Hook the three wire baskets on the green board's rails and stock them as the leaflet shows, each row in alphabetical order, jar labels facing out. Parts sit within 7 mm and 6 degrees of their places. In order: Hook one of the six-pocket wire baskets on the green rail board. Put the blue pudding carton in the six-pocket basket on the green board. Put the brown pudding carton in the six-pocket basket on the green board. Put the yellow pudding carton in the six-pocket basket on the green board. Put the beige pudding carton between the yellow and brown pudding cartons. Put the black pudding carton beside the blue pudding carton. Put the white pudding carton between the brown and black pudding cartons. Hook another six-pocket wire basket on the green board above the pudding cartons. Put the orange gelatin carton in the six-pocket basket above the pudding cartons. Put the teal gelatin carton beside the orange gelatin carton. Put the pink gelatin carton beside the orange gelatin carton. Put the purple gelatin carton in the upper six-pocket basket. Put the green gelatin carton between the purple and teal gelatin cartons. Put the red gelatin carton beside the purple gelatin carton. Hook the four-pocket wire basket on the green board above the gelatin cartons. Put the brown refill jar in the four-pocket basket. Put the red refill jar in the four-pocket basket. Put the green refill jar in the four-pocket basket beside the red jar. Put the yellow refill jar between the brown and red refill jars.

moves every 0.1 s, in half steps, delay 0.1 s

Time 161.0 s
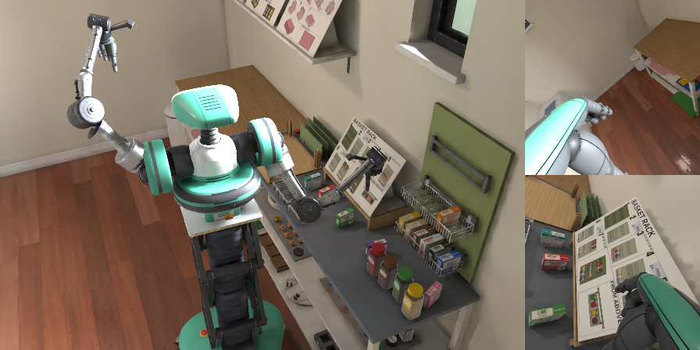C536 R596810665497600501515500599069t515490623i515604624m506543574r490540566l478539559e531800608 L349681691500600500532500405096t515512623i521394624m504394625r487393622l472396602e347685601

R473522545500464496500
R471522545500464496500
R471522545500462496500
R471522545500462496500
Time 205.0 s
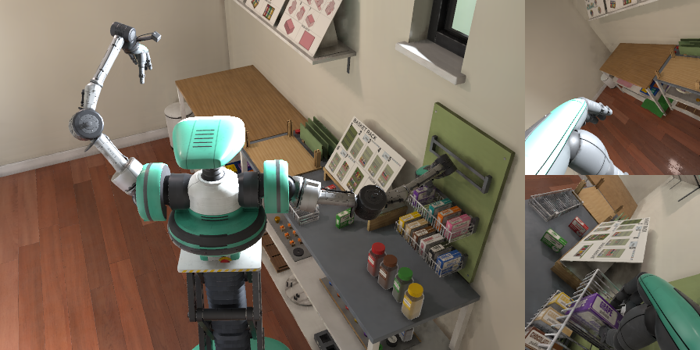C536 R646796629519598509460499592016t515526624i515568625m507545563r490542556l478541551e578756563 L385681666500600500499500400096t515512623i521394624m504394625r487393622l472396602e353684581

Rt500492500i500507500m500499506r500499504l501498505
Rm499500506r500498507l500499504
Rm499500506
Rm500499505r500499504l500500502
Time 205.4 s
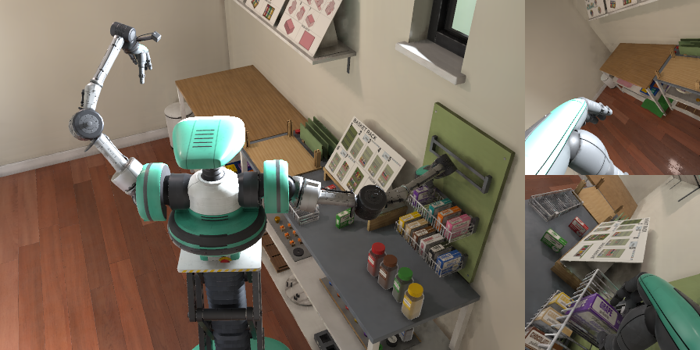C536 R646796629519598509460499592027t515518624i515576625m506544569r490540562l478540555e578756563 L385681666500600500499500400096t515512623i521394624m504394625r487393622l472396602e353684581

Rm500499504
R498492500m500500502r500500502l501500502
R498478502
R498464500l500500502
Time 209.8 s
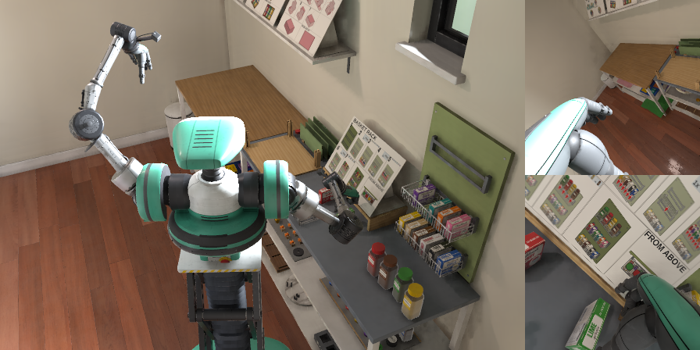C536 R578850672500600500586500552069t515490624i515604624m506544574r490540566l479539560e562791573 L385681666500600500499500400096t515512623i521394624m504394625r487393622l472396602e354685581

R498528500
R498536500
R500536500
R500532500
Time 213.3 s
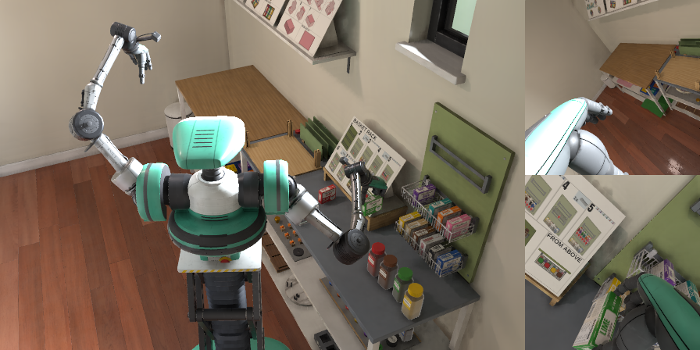C536 R598806631503600503589496545055t515499625i516593626m506545563r490543556l478542550e561780537 L385681666500600500499500400096t515512623i521394624m504394625r487393622l472396602e354685581

R543424436498504498500
R549424439498504498500e497490488
R557426444500504498500e505486492
R562428449500504498500
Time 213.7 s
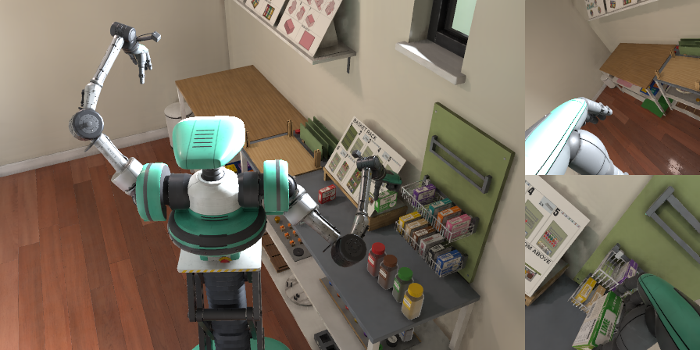C536 R608790618505600503590494543055t515499625i516593626m506545563r490543556l478542550e558780533 L385681666500600500499500400096t515512623i521394624m504394625r487393622l472396602e354685581

R571434458500504498500
R580442471500504498500
R586456487
R588470504500502498500
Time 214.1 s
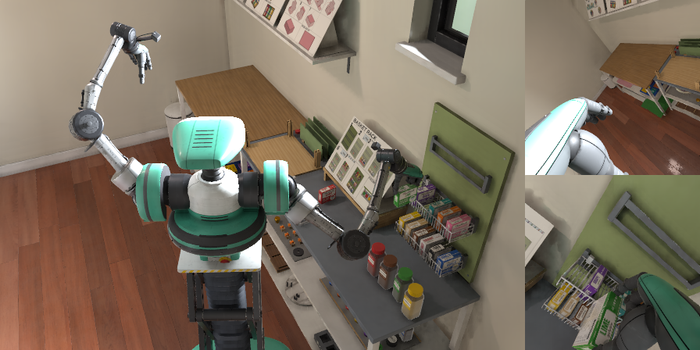C536 R623777610505600504591494541055t515499625i516593626m506545563r490543556l478542550e562777535 L385681666500600500499500400096t515512623i521394624m504394625r487393622l472396602e354685581

R587486518e534464534
R581498527e532464536
R565504527e525470531
R546504521
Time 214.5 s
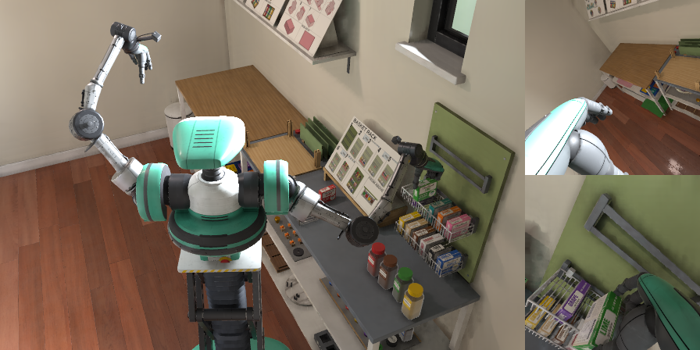C536 R641774614505600503591494540055t515499625i516593626m506545563r490543556l478542550e569769543 L385681666500600500499500400096t515512623i521394624m504394625r487393622l472396602e354685581

R525502511
hold
hold
hold
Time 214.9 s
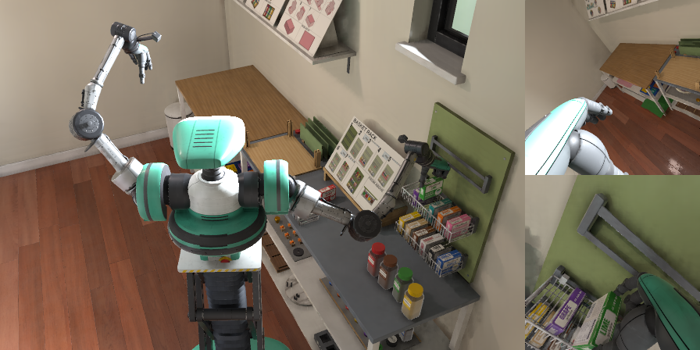C536 R646775616506600503591493540055t515499625i516593626m506545563r490543556l478542550e572767547 L385681666500600500499500400096t515512623i521394624m504394625r487393622l472396602e354684581

R509508507498502500500
R519520512498502504500
R523532513498502504500
R519542508498502504500
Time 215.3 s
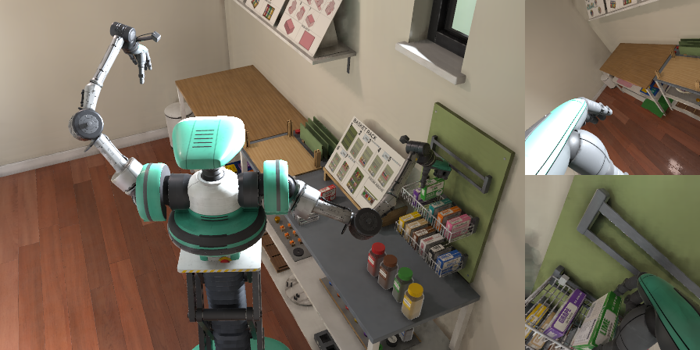C536 R648778617504600502592495539055t515499625i516593626m506545563r490543556l478542550e572766548 L385681666500600500499500400096t515512623i521394624m504394625r487393622l472396602e353685581

R510548503
R502552500
R498548498
R498540498
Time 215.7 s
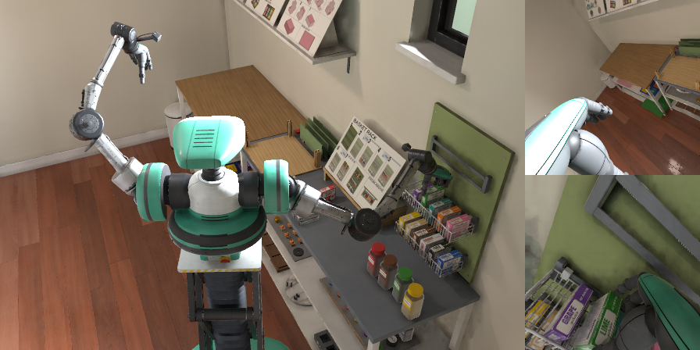C536 R650788618503600501592496539055t515499625i516593626m506545563r490543556l478542550e572767548 L385681666500600500499500400096t515512623i521394624m504394625r487393622l472396602e354685581

R500530500
R500522500e499500494
R500512500
hold
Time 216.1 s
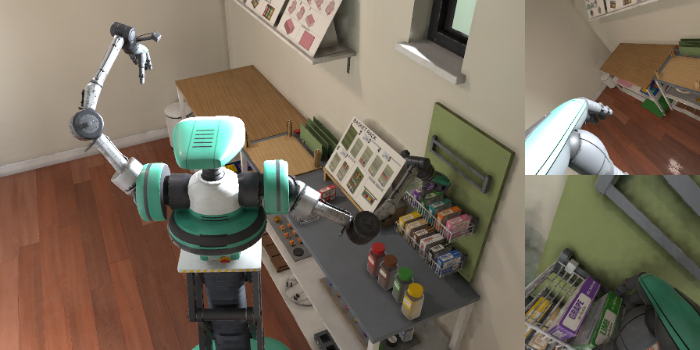C536 R650795618503600501592496539055t515499625i516593626m506545563r490543556l478542550e571769547 L385681666500600500499500400096t515512623i521394624m504394625r487393622l472396602e354685581

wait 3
Rt501509501i500491501
R500500500t500501500i500499500
Rt500499500i500501500
Rt500498500i500501500
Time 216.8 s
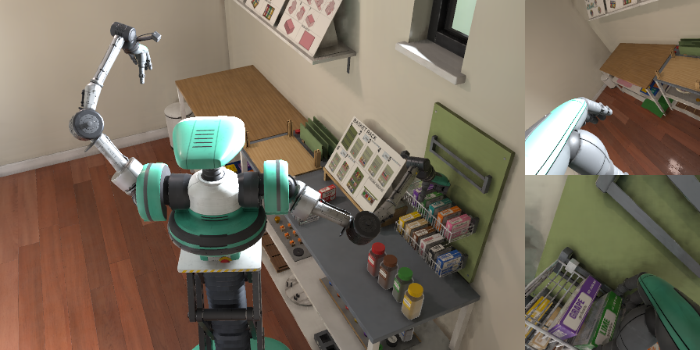C536 R650795618503600501592496539057t516498625i516594626m506545563r490543556l478542550e571769547 L385681666500600500499500400096t515512623i521394624m504394625r487393622l472396602e354685581

Rt500498500i500502500
Rt500498500i500502500
Rt500496500i500505500m500499504r500498504l500499503
Ri500505500m500498507r500499503
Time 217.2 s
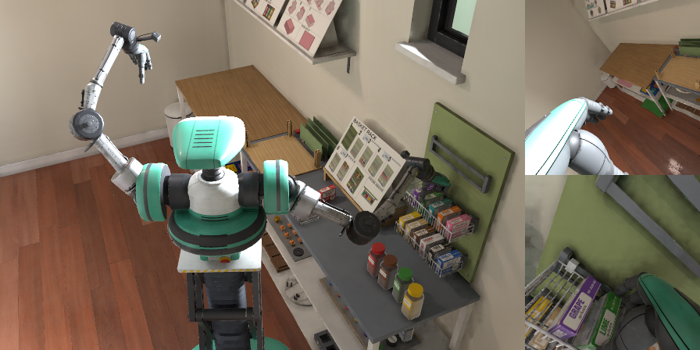C536 R650795618503600501592496539061t515495625i516598626m506545563r490543556l478542551e571769547 L385681666500600500499500400096t515512623i521394624m504394625r487393622l472396602e354685581

Rt500498500m500498507r500498507l501498506
Rt500499500m500500506r500500504l501499503
R500490500m500501504r500500504
R500474500m500501503r500500502l500500502
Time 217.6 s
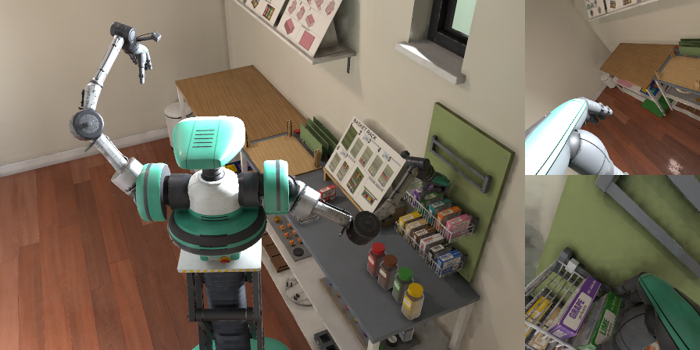C536 R650795618503600501592496539065t515492624i516600626m506543572r490541562l478540556e571769547 L385681666500600500499500400096t515512623i521394624m504394625r487393622l472396602e354685581

R496460500r500500502
R486454496
R469456489r500499501l501500502
R450466480
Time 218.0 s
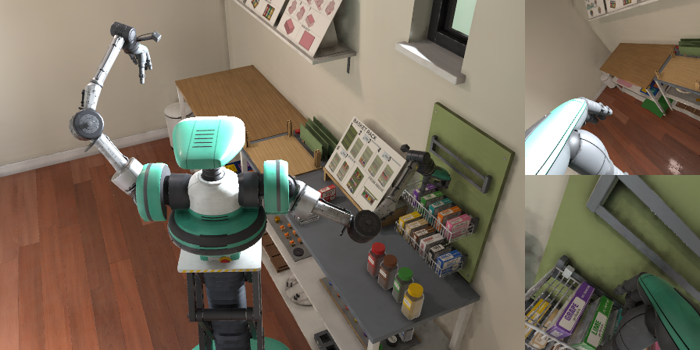C536 R648786618504600502592496539065t515492624i516600626m506544574r490541565l478539558e571768547 L385681666500600500499500400096t515512623i521394624m504394625r487393622l472396602e354685581

R431474470r500499501e478518461
R417476465e471522454
R417478465e470522460
R429480470e475518471
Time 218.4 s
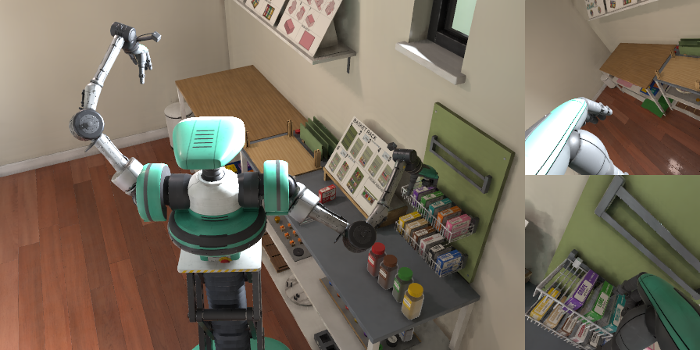C536 R634781611504600502592495538065t515492624i516600626m506544574r490540566l479539559e567772540 L385681666500600500499500400096t515512623i521394624m504394625r487393622l472396602e354685581

R450486478
hold
R496500500
hold
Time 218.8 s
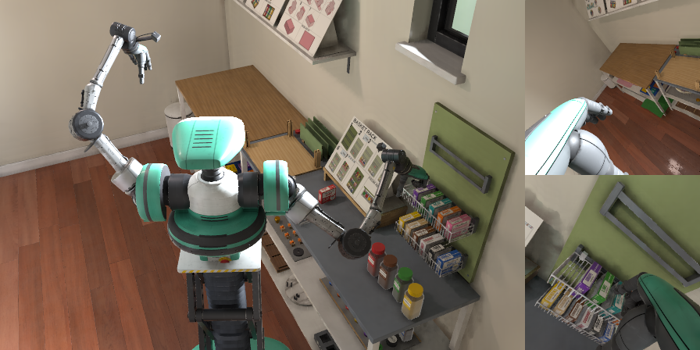C536 R625778607504600502592496539065t515492624i516600626m506544574r490540566l479539559e563775535 L385681666500600500499500400096t515512623i521394624m504394625r487393622l472396602e354685581

hold
Re501506508
Re499524524
Re496536534
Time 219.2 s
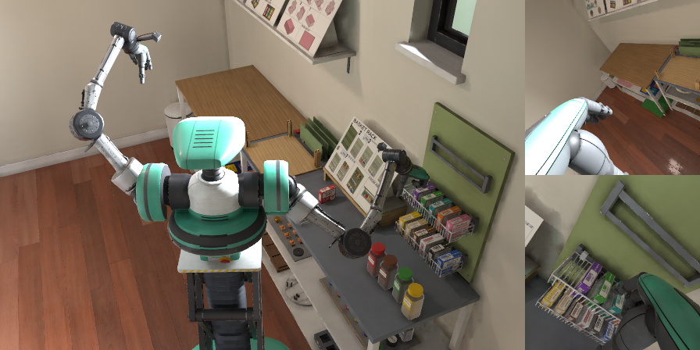C536 R625778608503600501592496539065t515492624i516600626m506544574r490540566l479539559e563775536 L385681666500600500499500400096t515512623i521394624m504394625r487393622l472396602e354685581

R500500500e496538540
Re495536542
Re495534544
Re495530542
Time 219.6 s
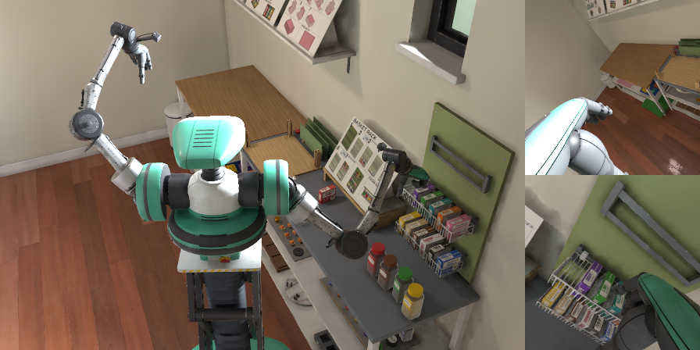C536 R625778608503600502592496539065t515492624i516600626m506544574r490540566l479539559e562783543 L385681666500600500499500400096t515512623i521394624m504394625r487393622l472396602e353684581

hold
hold
hold
R490510515498494500500t500505500i500498500
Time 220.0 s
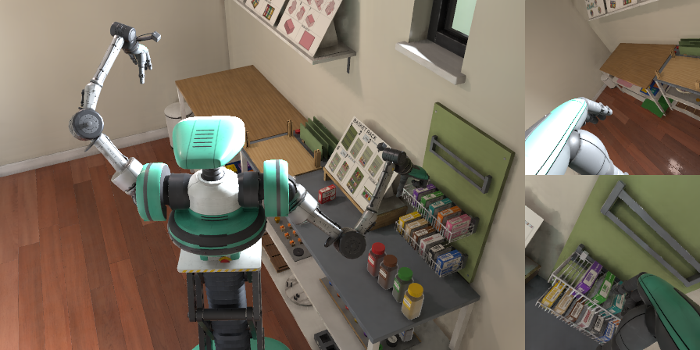C536 R625778608504600501592496539065t515492624i516600626m506544574r490540566l479539559e561787549 L385681666500600500499500400096t515512623i521394624m504394625r487393622l472396602e353684581

R478524534496484500500t500510500i500492500
R466536553494476499500t500512500i500492499
R461544564494470497500t500511500i500494499
R456548574494466495500t499512500i499493499
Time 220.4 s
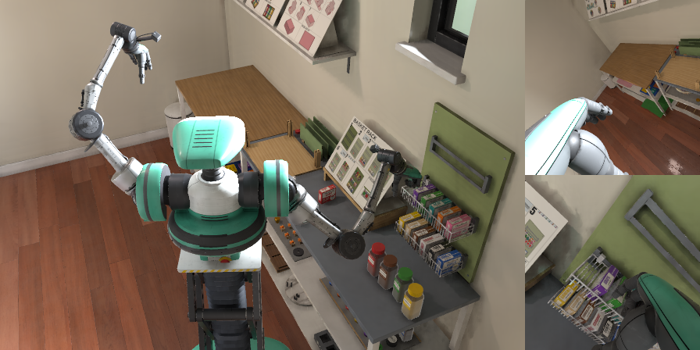C536 R620784616504600499586497551049t515503624i516590626m506544574r490540566l479539559e560788549 L385681666500600500499500400096t515512623i521394624m504394625r487393622l472396602e353684581

R453552579492464495500t499512500i499488500
R453552581492464495500t500510500i500489500
R453552581494464495500t500501500i500498500
R453554581494464495500t501507499i501493499m500500499r500500499l500500499
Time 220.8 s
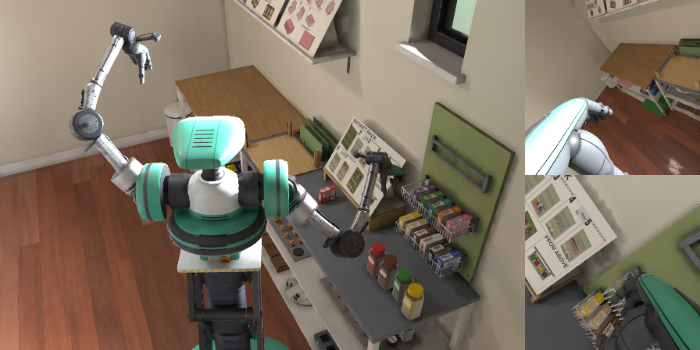C536 R610795632509599494570498571030t515516625i515579626m506544574r490540566l479539559e559790550 L385681666500600500499500400096t515512623i521394624m504394625r487393622l472396602e353684581

R453554581496462496500t500501500i500497500m500500501r500500501l500499500
R451552581497462494500t500503500i500494500m500499500r501500500
R451552579497464494500t501509499i501489499m500500498r500500498l500500498
R453552579497464494500t500499500i500501500m500501500r500500501l500501500
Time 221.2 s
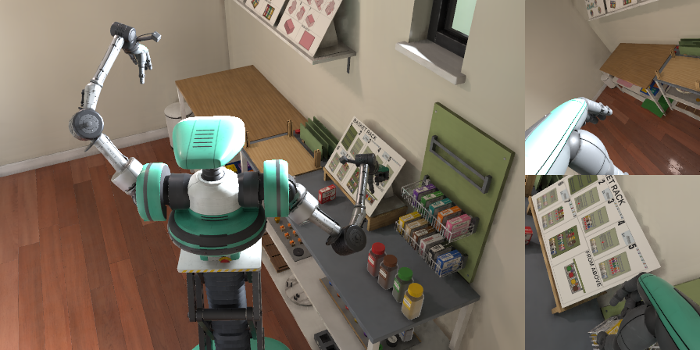C536 R600806649515599493548499588025t515519624i515574625m506543574r490540566l479539559e561789554 L385681666500600500499500400096t515512623i521394624m504394625r487393622l472396602e353684581

R453552581499462492500t500497500m500500501r500500501l500500501
R453552579499462492500m500500502
R453552579499464492500
R453552579499464492500
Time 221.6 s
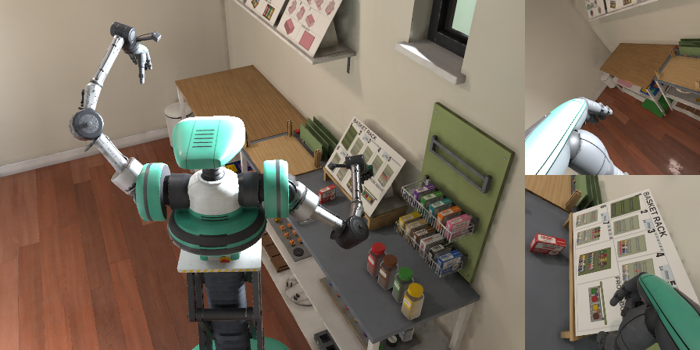C536 R590818666522597495523499597027t515518624i515576625m506543574r490540566l478539560e564787561 L385681666500600500499500400096t515512623i521394624m504394625r487393622l472396602e353684581

R453552581501464492500
R453552579501462492500
R451552579503462492500
R453554579503464492500
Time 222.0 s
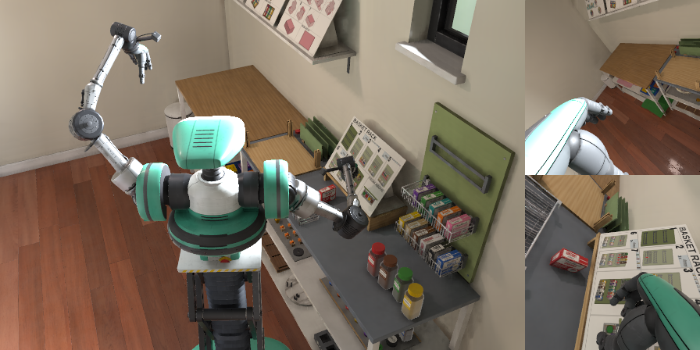C536 R580829683529596501496500600027t515518624i515576625m506544574r490540566l478539560e566786573 L385681666500600500499500400096t515512623i521394624m504394625r487393622l472396602e353684581

R453554579503464492500
R453552579503462490500
R453552577505464491500
R456550574505466492500
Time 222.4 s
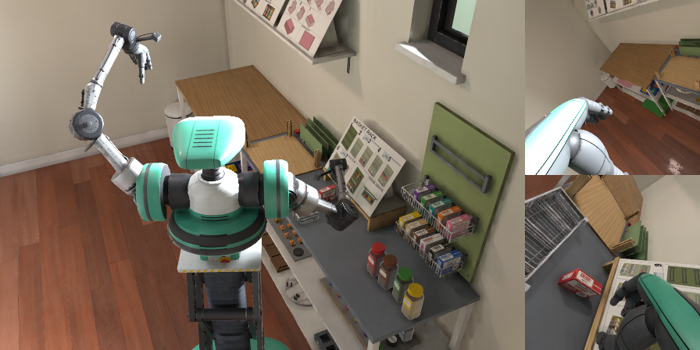C536 R570841700534594510469501595027t515518624i515576625m506544574r490540566l478539560e560790587 L385681666500600500499500400096t515512623i521394624m504394625r487393622l472396602e353684581

R458546568505468492500
R466536555505476494500
R475526540502486498500
R487514523
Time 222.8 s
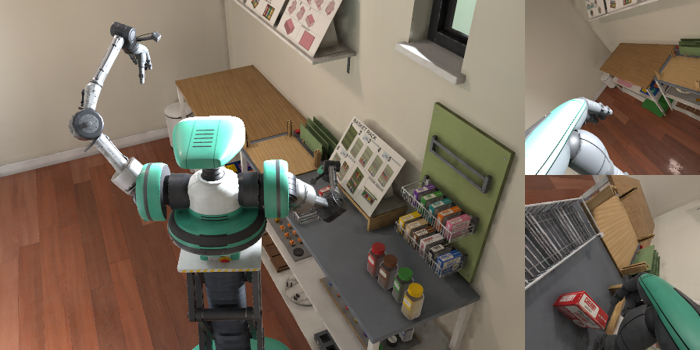C536 R562850714535592519451501587027t515518624i515576625m506544574r490540566l478539560e551792601 L385681666500600500499500400096t515512623i521394624m504394625r487393622l472396602e353684581

R495504508
R500498500502500498500
hold
hold
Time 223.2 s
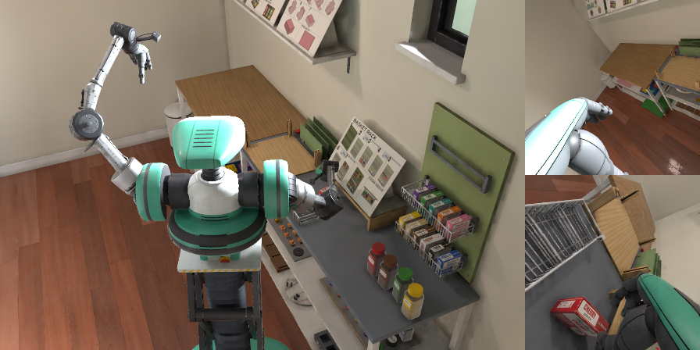C536 R561850716535592520449500586027t515518624i515576625m506544574r490540566l478539560e549792604 L385681666500600500499500400096t515512623i521394624m504394625r487393622l472396602e353684581

R504516500
R506530501
R504538500
R502536502502500500500
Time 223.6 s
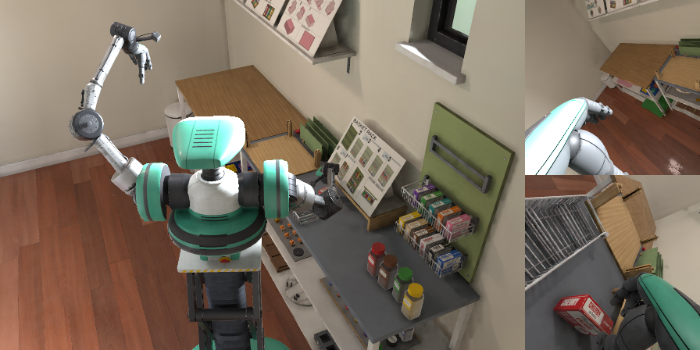C536 R561855716535592520450500586027t515518624i515576625m506544574r490540566l478539560e548792605 L385681666500600500499500400096t515512623i521394624m504394625r487393622l472396602e353684581

R502530500
R500522498
R500512498
R500504500
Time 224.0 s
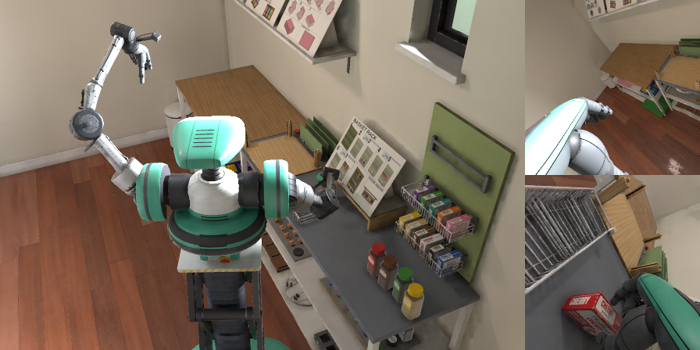C536 R562861716535591521450499586027t515518624i515576625m506544574r490540566l478539560e545793607 L385681666500600500499500400096t515512623i521394624m504394625r487393622l472396602e353684581

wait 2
Rt500503500i500497500
Rt500505500i500495500
Rt500505500
Rt500504500i500495500
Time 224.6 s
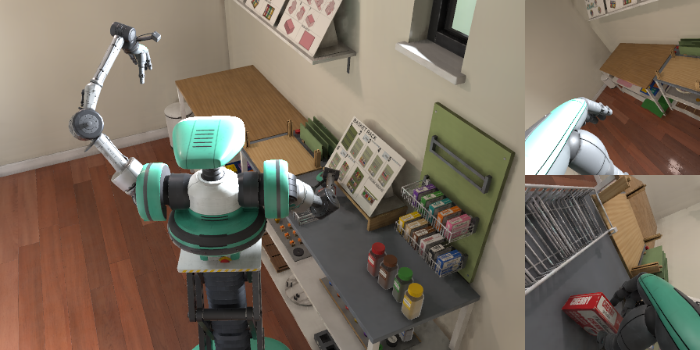C536 R562861716535591521450499586023t515520624i515574625m506544574r490540566l478539560e545793607 L385681666500600500499500400096t515512623i521394624m504394625r487393622l472396602e353684581

Rt500504500i500495500
Ri500495500
Rt500504500i500495500
Rt500504500i500495500
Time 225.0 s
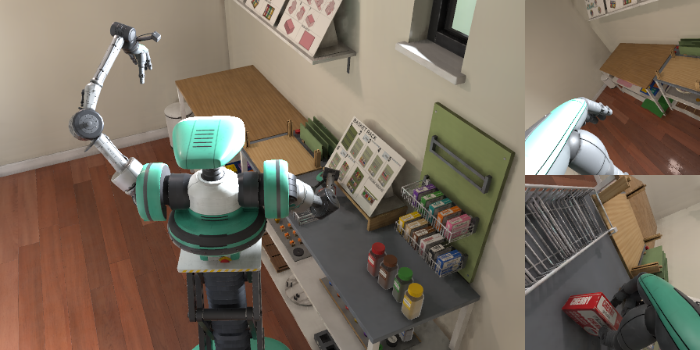C536 R562861716535591521450499586016t515525624i515568626m506544574r490540566l478539560e545793607 L385681666500600500499500400096t515512623i521394624m504394625r487393622l472396602e353684581

Rt500504500i499500500
Rt500505499i500494498m500500499r500500499l501500499
Rt501511497i502487496m500500497r500500497l501501498
R500500500t501516495i503481494l501500497
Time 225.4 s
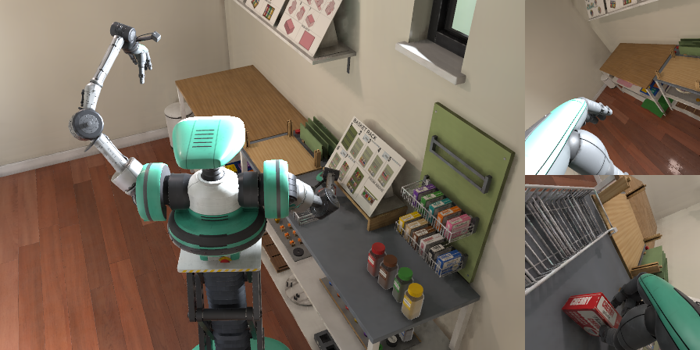C536 R562861716535591521450499586013t515527625i515567626m506544574r490540566l479539560e545793607 L385681666500600500499500400096t515512623i521394624m504394625r487393622l472396602e353684581

Ri503483495m500500497r500500497l501500497
Rt501516495i502483494m500500497r500500497
R500496500i502483495m500500497r500500497l500500498
R500480500m500500497r500500497l500500498
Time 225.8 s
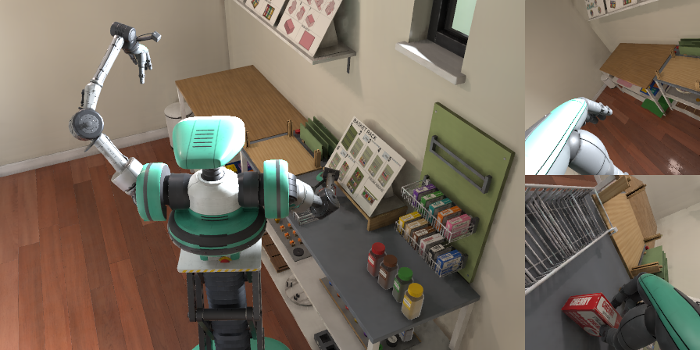C536 R562861716535591521450499586011t515528624i515565625m506544570r490540562l479539556e545793607 L385681666500600500499500400096t515512623i521394624m504394625r487393622l472396602e353684581

R500458500
R504434496m500500497r500500497l500501498
R511418489
R523408474498502500500m500500497r499501498l500501498
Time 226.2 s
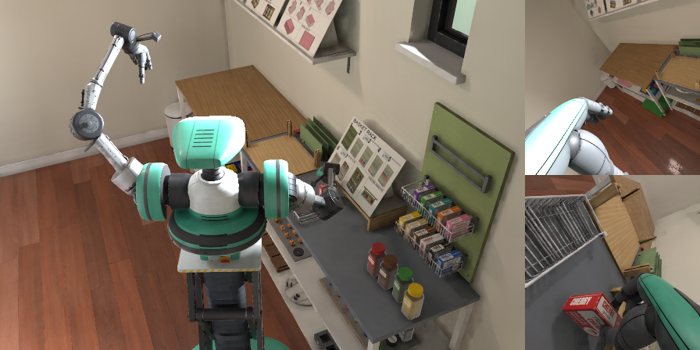C536 R562851716535591521450499586011t515528624i515565625m507544566r491540558l479540553e548792604 L385681666500600500499500400096t515512623i521394624m504394625r487393622l472396602e353684581

R533408459
R544412449498502500500m500501498r500501499l500501499
R551418441498504500500
R553424436496504500500m500501499r500502499l500501499
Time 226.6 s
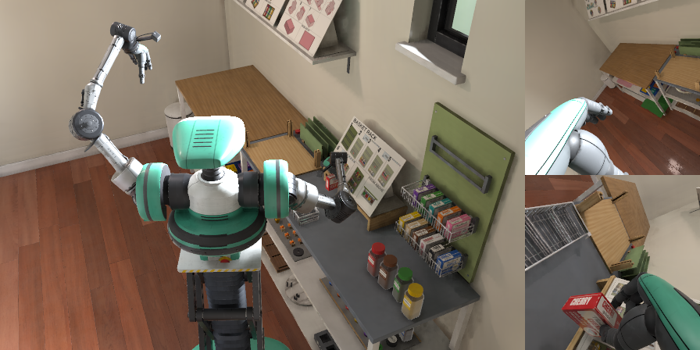C536 R570832706536591520451501587012t515528624i515565625m507545564r490541557l478541552e559787595 L385681666500600500499500400096t515512623i521394624m504394625r487393622l472396602e353684581

R556428434496504500500
R558430432
R560432430496502500500
R560434430496502500500e529452441
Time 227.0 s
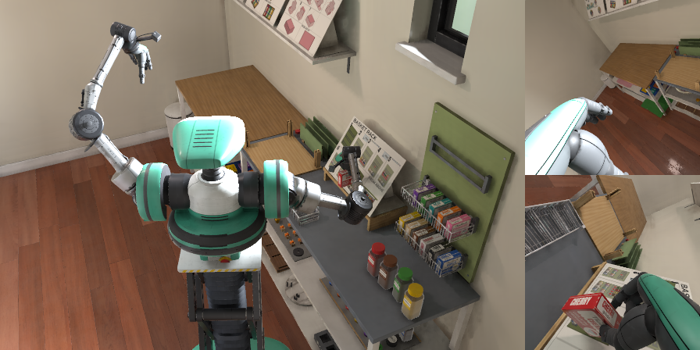C536 R582817692537591517453502588012t515528624i515565625m507545563r490542556l478542551e570777582 L385681666500600500499500400096t515512623i521394624m504394625r487393622l472396602e354684581

R558436428496504500500e516472443
R561440426496504500500e506492448
R563440426496504498500e497508457
R563440426496504498500
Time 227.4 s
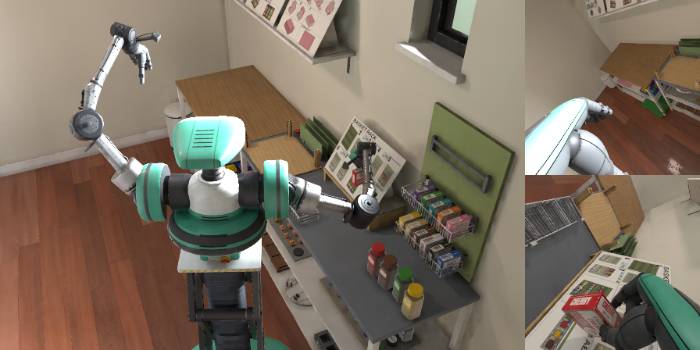C536 R595804677538591515455504589012t515528624i515565625m507545563r490542556l478542551e574771569 L385681666500600500499500400096t515512623i521394624m504394625r487393622l472396602e354685581

R563440426496504500500
R563440426496504500500
R563440426494504499500
R563442426494504499500
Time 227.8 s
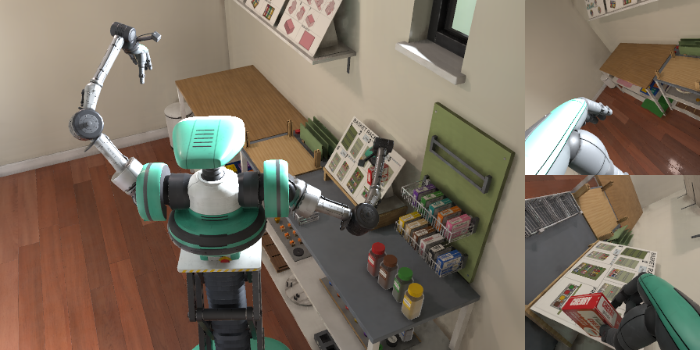C536 R608792661539591513457506590012t515528624i515565625m507545563r490543556l478542551e572774563 L385681666500600500499500400096t515512623i521394624m504394625r487393622l472396602e353684581

R565442427496504500500
R566442429496504498500
R566446433
R564458447496502500500
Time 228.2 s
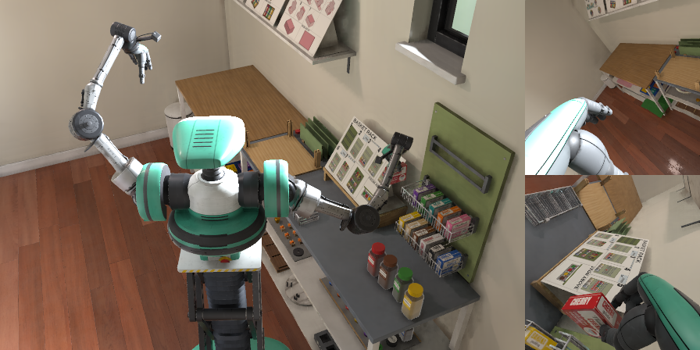C536 R621780646540591510459508591012t515528624i515565625m507545563r490542556l478542551e573772561 L385681666500600500499500400096t515512623i521394624m504394625r487393622l472396602e353684581

R562472465496502500500
R558488486
R546502503498502498500
R528504505
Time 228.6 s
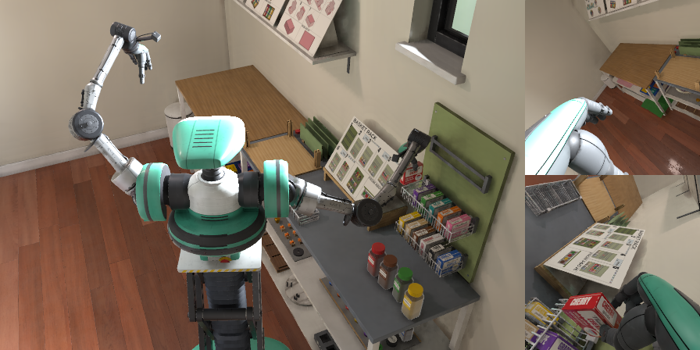C536 R634775640540591508460510591012t515528624i515565625m507545563r490542556l478542551e575767563 L385681666500600500499500400096t515512623i521394624m504394625r487393622l472396602e353684581

hold
R500498500
hold
hold
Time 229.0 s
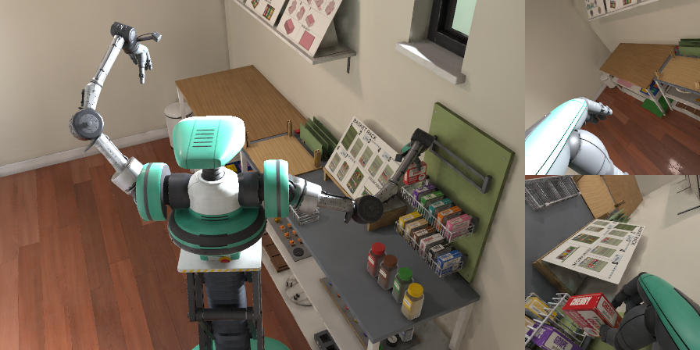C536 R636776641541591508461510591012t515528624i515565625m507545563r490543556l478542551e576765565 L385681666500600500499500400096t515512623i521394624m504394625r487393622l472396602e353684581

hold
R508510505
R515520510
R517532508502500502500
